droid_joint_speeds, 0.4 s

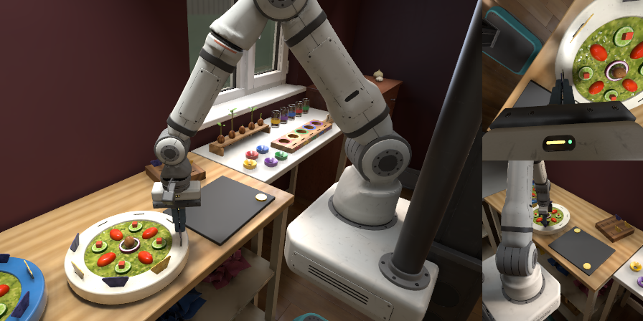R joints -41 33 119 0 29 -95, 403 302 898, -1 0 -100, 70 72 -1, 2. Torso joints 545. Base. Camera -101 689 1406, 56 -69 -45, -77 -64 3

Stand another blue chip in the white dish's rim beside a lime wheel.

[-0.01, 0.03, -0.01, 0.00, -0.02, 0.00, 0.95, 0.000, 0.000, 0.000, 0.000]
